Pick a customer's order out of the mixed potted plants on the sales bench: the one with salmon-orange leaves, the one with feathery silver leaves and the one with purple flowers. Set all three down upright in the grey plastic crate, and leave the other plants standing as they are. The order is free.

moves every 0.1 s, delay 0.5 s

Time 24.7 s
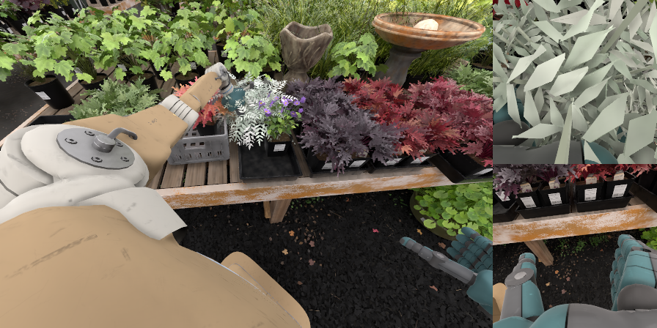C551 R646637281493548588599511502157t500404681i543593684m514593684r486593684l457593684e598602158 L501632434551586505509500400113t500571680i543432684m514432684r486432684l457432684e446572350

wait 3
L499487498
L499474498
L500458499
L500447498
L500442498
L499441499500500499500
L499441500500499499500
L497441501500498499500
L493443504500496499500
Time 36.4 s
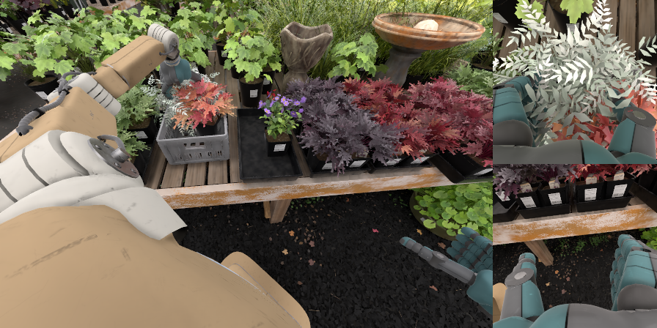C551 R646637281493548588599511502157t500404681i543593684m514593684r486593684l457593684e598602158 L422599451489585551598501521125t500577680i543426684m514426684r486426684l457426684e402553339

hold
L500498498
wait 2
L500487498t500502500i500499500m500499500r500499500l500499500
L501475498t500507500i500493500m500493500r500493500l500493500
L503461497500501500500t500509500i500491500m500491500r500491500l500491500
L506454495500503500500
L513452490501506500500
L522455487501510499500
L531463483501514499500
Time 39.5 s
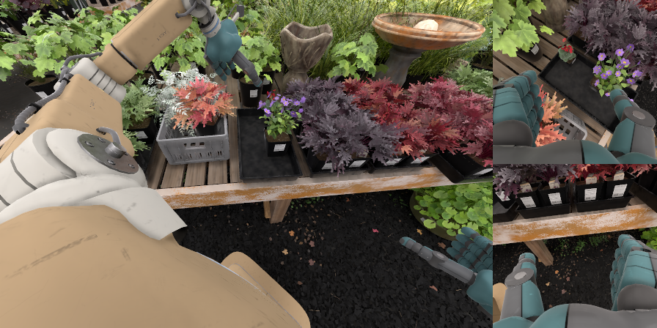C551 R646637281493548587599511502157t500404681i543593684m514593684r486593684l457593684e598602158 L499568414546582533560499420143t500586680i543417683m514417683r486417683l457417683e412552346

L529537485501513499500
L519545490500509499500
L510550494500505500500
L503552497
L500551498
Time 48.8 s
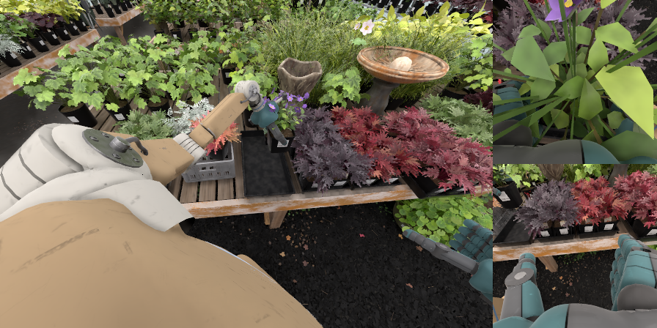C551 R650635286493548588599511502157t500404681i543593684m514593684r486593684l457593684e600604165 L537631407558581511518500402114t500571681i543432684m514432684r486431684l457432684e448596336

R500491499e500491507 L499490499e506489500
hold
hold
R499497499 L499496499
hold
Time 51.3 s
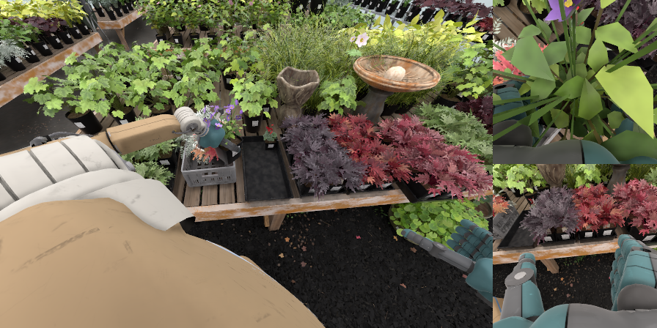C551 R651637287493548588599511502157t500404681i543593684m514593684r486593684l457593684e600605167 L468641398535581547581499441114t500571681i543432684m514432684r486432684l457432684e384572312

L471529506500490501500
L483534503501494501500
L491537501501497501500
L497537499
L500536498
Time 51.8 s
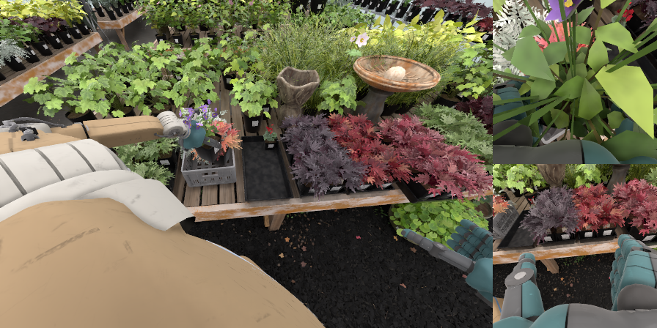C551 R651637287493548588599511502157t500404681i543593684m514593684r486593684l457593684e601605167 L442649405522581554593499464114t500571681i543432684m514432684r486431684l457432684e379565309

L502535497500500500500
L502534497
L501528498
L500521499
L499516500
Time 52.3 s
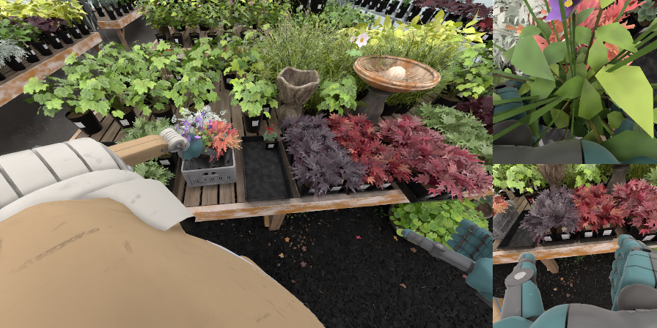C551 R651637287493548587599511502157t500404681i543593684m514593684r486593684l457593684e601605167 L437670406518581556595500470114t500571681i543432684m514432684r486432684l457432684e387586302

L499513500
L500511499
L500510498
L499508498
L499507498
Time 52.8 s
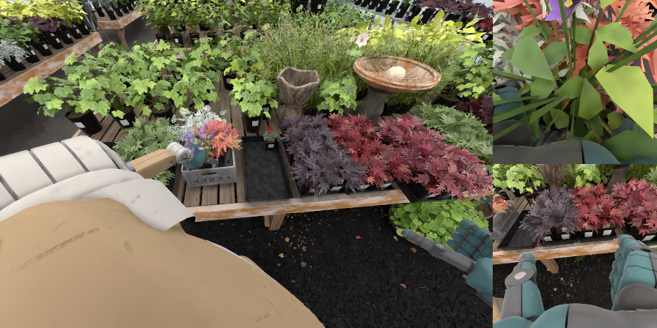C551 R651637287493548587599511502157t500404681i543593684m514593684r486593684l457593684e600605167 L437685406518581556595500470114t500571681i543432684m514432684r486432684l457432684e395598300

L499503498
hold
hold
L499498499t500485501i500506500m500506500r500506500l500506500
Lt500495500i500502500m500502500r500502500l500502500
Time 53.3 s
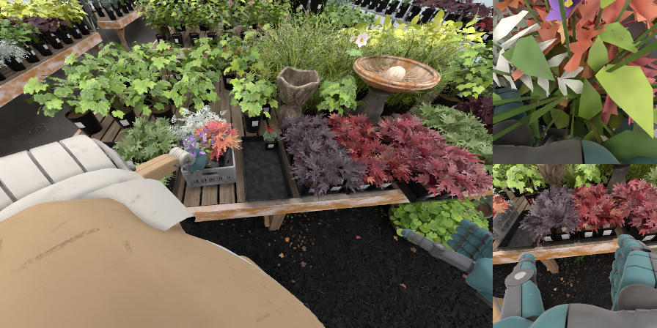C551 R651637287493548587599511502157t500404681i543593684m514593684r486593684l457593684e600605167 L437692407518581556595500470114t500571681i543432684m514432684r486432684l457432684e399601300

L499497498t500501500i500499500m500499500r500499500l500499500
Lt500501500i500498500m500498500r500498500l500498500
Lt500501500i500497500m500497500r500497500l500497500
Lt500501500i500497500m500497500r500497500l500497500
Lt500503500i500497500m500497500r500496500l500496500
Lt500503501r500496500l500496500
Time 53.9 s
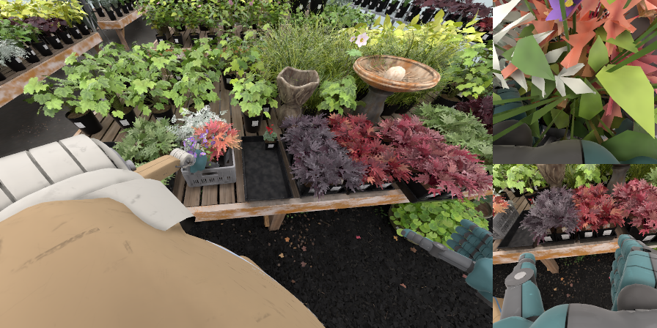C551 R651637287493548588599511502157t500404681i543593684m514593684r486593684l457593684e600605167 L437693407517581556595500470115t500572680i543432684m514432684r486432684l457432684e400602300

Ll500496500
Li500499500m500499500r500499500
Lt500499500
Lt500499500l500497500
L498497498
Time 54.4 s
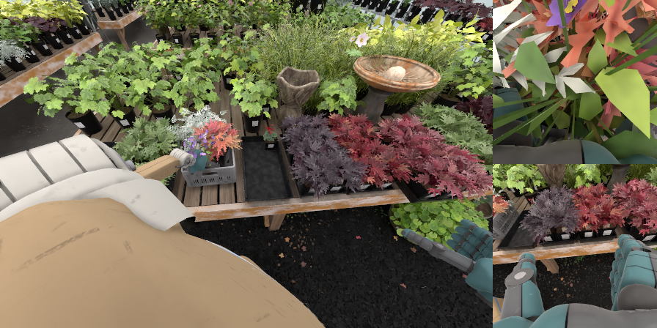C551 R651637287493548588599511502157t500404681i543593684m514593684r486593684l457593684e600605167 L437692407518581556595500470123t500576680i543427684m514427684r486427684l457427684e400602300

L498488498
L498476497
L498463497
L498454498
L499449499t500501500l500499500
L500446500
L501444500i500499500m500499500r500499500
L501443499
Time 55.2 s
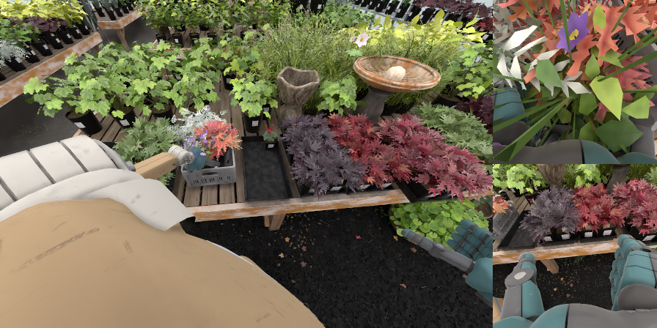C551 R651637287493548588599511502157t500404681i543593684m514593684r486593684l457593684e600605167 L436684406518581556595500470124t500576681i543427684m514427684r486427684l457427684e394597300

L503444498
L507446496
L519451491
L531459486
L540469483
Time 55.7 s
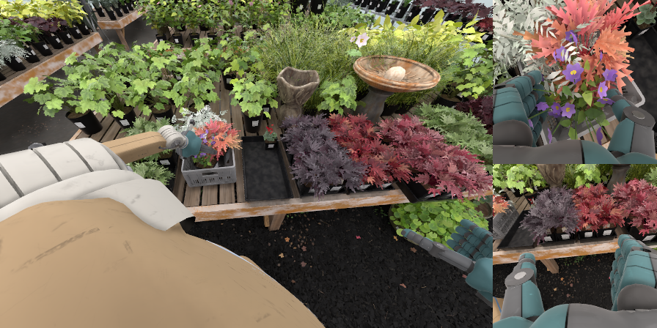C551 R651637287493548588599511502157t500404681i543593684m514593684r486593684l457593684e601605168 L436656407517581556595500470125t500577681i543426684m514426684r486426684l457426684e380572306

L544478481
L542485481501500499500
L537488483
R500498498 L527491487
L519493491
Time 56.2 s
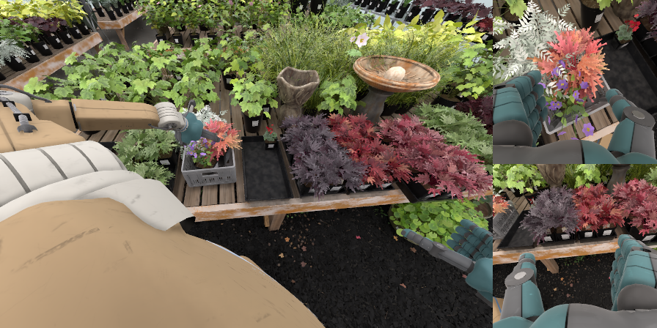C551 R651637287493548588599511502157t500404681i543593684m514593684r486593684l457593684e600605168 L448634402517581556595500470125t500577681i543426684m514426684r486426684l457426684e378547316

L509496495
L503498497
hold
hold
hold
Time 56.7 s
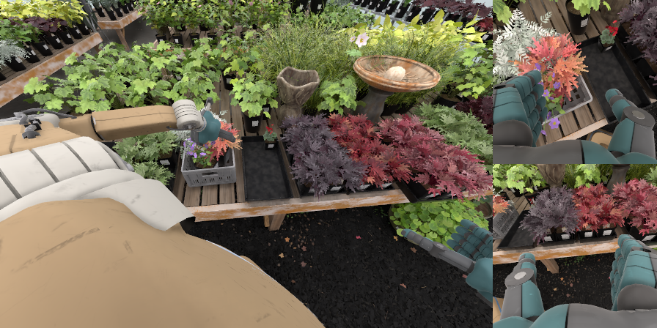C551 R651637287493548588599511502157t500404681i543593684m514593684r486593684l457593684e600605167 L465628395518581557595500470126t500577681i543426684m514426684r486426684l457426684e383564316

L499498499
hold
hold
hold
hold
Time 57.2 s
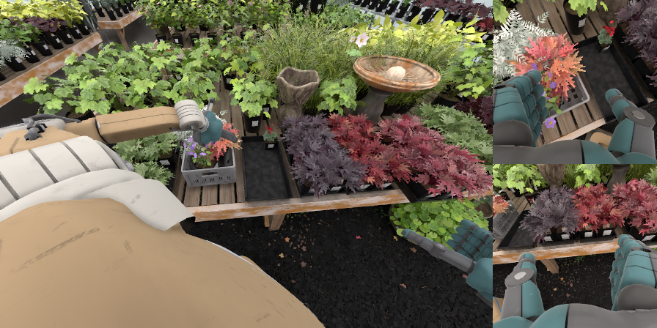C551 R651637287493548588599511502157t500404681i543593684m514593684r486593684l457593684e600605167 L466628394518581556595500470126t500577681i543426684m514426684r486426684l457426684e383565316

hold
hold
hold
hold
hold
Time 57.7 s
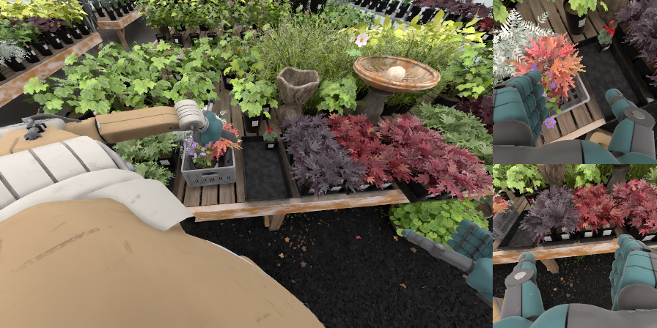C551 R651637287493548588599511502157t500404681i543593684m514593684r486593684l457593684e600605167 L466628395518581556595500470126t500577681i543426684m514426684r486426684l457426684e383565316

done
